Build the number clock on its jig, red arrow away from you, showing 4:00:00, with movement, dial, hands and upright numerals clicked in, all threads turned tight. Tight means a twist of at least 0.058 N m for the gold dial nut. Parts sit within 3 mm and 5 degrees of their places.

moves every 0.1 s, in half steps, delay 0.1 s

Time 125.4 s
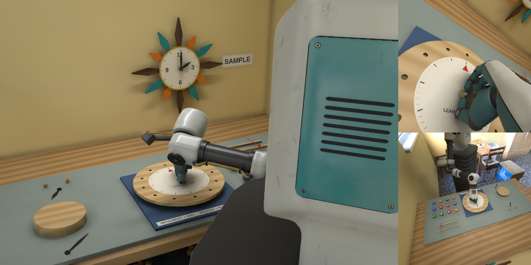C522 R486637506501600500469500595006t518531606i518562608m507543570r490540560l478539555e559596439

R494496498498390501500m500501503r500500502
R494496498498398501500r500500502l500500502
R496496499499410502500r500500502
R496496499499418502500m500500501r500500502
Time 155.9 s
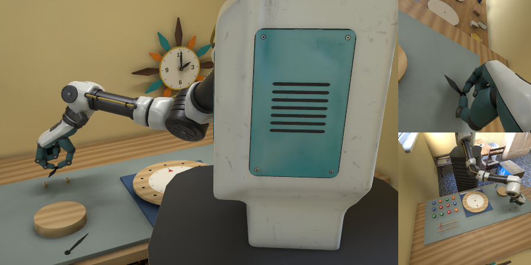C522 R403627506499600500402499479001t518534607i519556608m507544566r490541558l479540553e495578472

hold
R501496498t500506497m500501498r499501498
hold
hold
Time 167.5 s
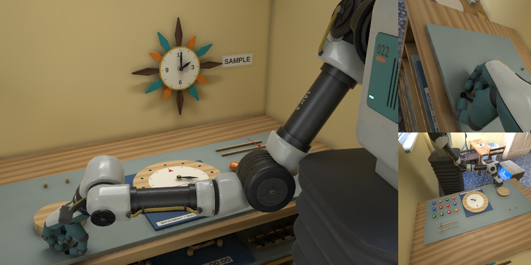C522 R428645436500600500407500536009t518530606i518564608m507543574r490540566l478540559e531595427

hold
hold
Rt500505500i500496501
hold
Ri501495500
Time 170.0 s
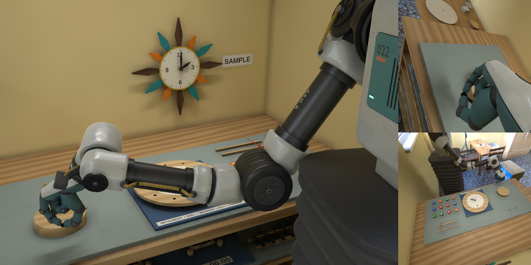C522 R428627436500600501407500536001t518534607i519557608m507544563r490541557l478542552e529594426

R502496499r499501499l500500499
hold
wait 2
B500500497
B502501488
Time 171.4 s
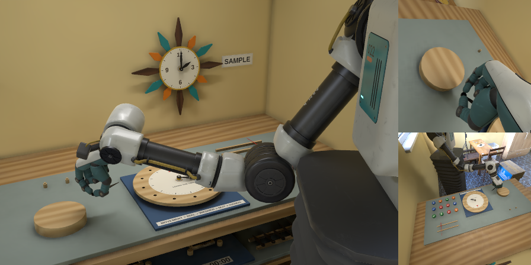C522 R439626470500600500419500559001t518534607i519557608m507545563r490542556l478542551e534594434

B513508423
B512507426
B511506433
B510506441
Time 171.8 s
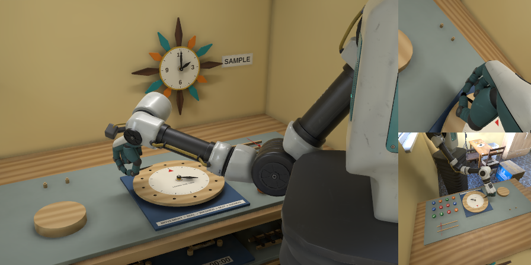C522 R455626495501600500434500575001t518534607i519557608m507545563r490542556l478542551e540594440

B508505452
B506504465
B504503478
hold
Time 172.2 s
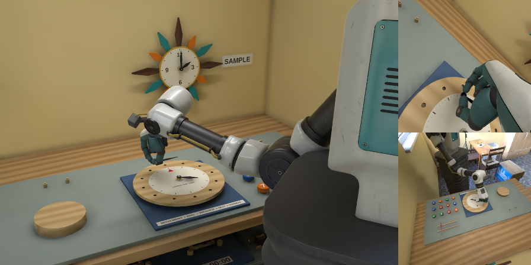C522 R469626510501600500446500584001t518534607i519557608m507545563r490542556l478542551e545594442

hold
hold
hold
hold
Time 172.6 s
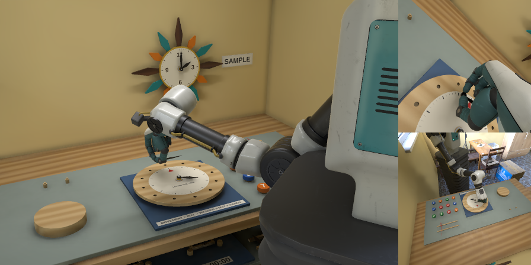C522 R470626511500600500447500585001t518534607i519557608m507545563r490542556l478542551e545594443

hold
R506498493500480500500
R515498492500460500500
R523500492500442500500
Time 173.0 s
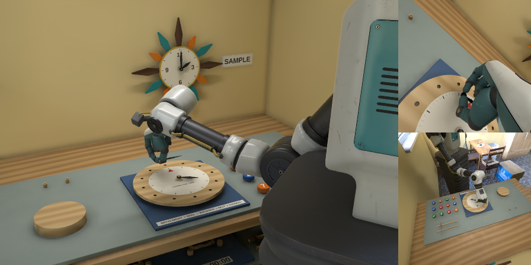C522 R470626511501600500444500583001t518534607i519557608m507545563r490542556l478542551e546594443

R524500490499432502500
R524500488499428502500
R525500486500428500500
R525500486500426500500
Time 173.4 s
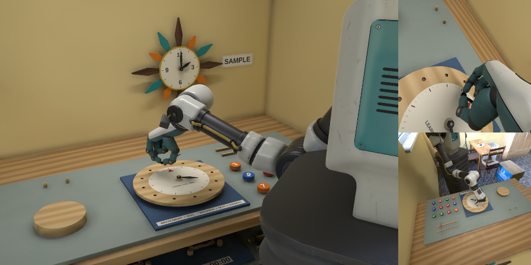C522 R475627510500600500414500551001t518534607i519557608m507545563r490542556l478542551e555597449

R522502488498426501500
R524502488498428501500
R524500490498428499500
R524500488500428500500
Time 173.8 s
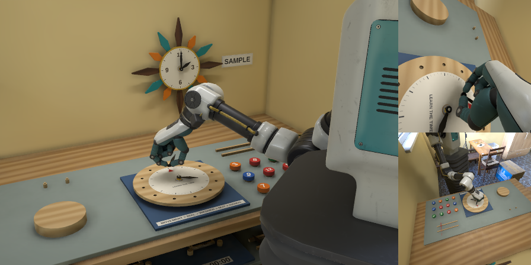C522 R479628508500600500400500504001t518534607i519557608m507545563r490542556l478542551e563595459

R522502489500430500500
R519512491498444501500
R513520491498460499500
R508518494500478500500
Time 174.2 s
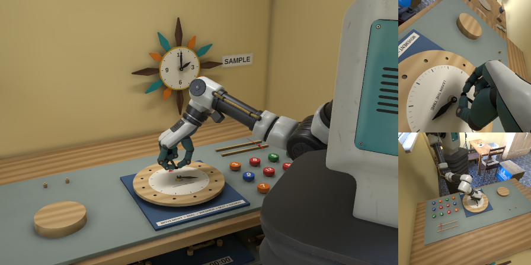C522 R484629506500600500409500459001t518534607i519557608m507545563r490542556l478542551e563591466

hold
hold
hold
hold
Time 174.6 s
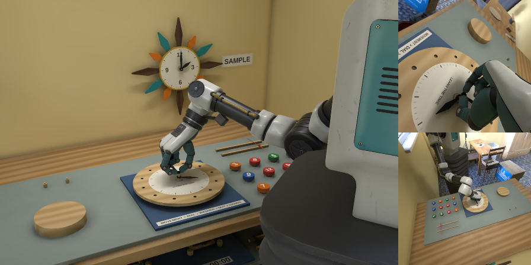C522 R485632505500600500413500451001t518534607i519557608m507545563r490542556l478542551e562591467

R502498499
R502502499500502500500
R502504499
R503506497
R501506496
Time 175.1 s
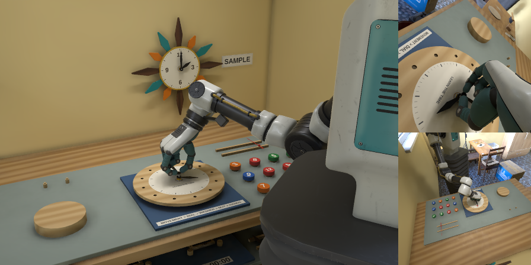C522 R485633506500600500413500451001t518534607i519557608m507545563r490542556l478542551e563591467

R501506496
hold
hold
hold
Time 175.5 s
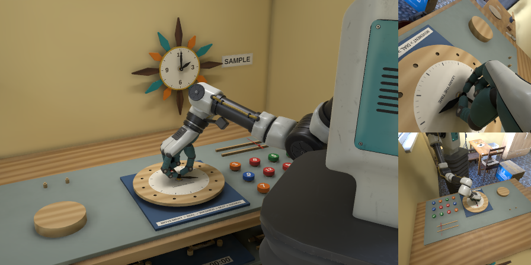C522 R485634506500600500413500451001t518534607i519557608m507545563r490542556l478542551e563591466

R501500498
R501502498
R501504498500498500500
R501506498498496499500
R501510498
R501512498500496500500
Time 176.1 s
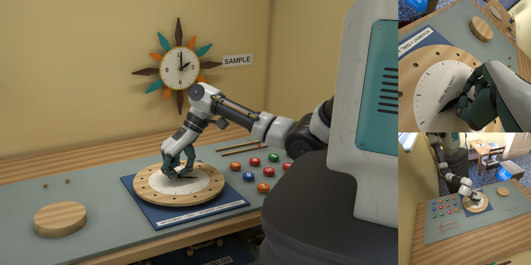C522 R485634506500600500413500450002t518534606i519557608m507545563r490542556l478542551e562591467

hold
R501512498
hold
hold
R501506498
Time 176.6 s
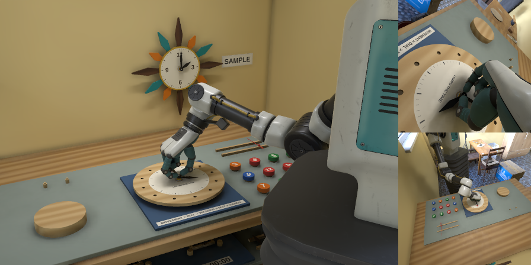C522 R485635506499600500414499449002t518534606i519557607m507545563r490542556l478542551e562590467

R501502498499504498500
R501496498
R501492498500504500500
R501490498
hold
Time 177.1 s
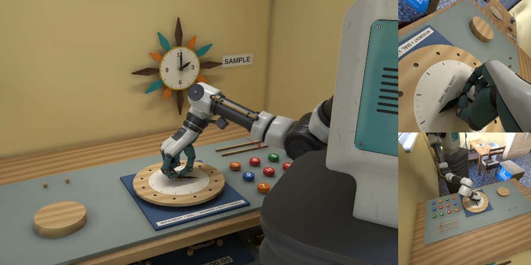C522 R485635506500600500413500451001t518534606i519557608m507545563r490542556l478542551e562591467

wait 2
Rt500502499i501497498
Rt500500499i500501500
Rt500498500i500502500
Rt500495500i499505500
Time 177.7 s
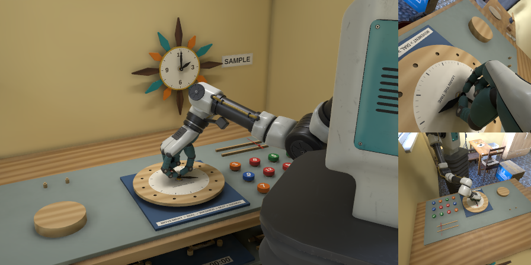C522 R485634506500600500413499451001t518534607i519557608m507545563r490542556l478542551e563591467

Rt500496500i499507500m500499504r500498502l500499501
Rm500499506r500498506l501498505
Rr500499505l501499504
Rm500500506r500500504l501498504
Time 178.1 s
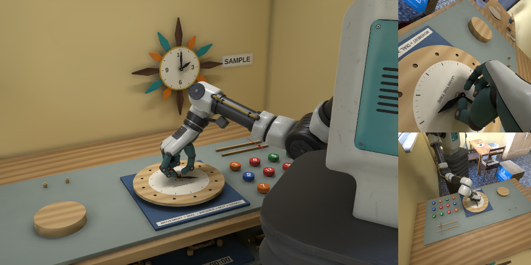C522 R485634506500600500413499451008t518531606i518563608m507544566r490540558l478541552e563591467

R504486499500506500500m500500506l501499504
R512466508500514500500r500500502l500499504
R528460525500530500500i500499500r500500502
R547472547500554500500r500500502
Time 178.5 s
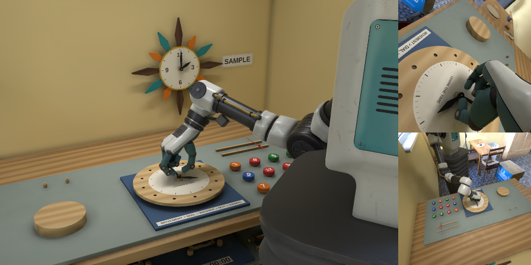C522 R486632506500600500411499455008t518530606i518564608m507543573r490540562l479539558e565591467

R562492559501570498500r500500502
R567498565500576500500r500500502l501500501
R564498566500576500500
R564496566500578500500
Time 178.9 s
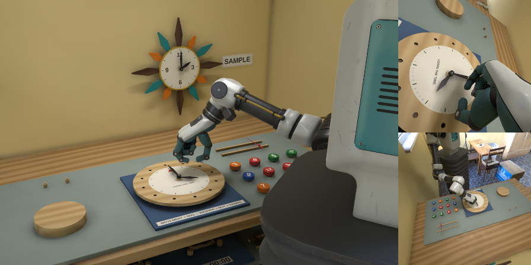C522 R496629517500600500400500495008t518530606i518563608m507544574r490540565l478539559e581591471

R563496565502578499500r500500501
R563498564502578499500
R563498564500578500500
R564498566500578500500
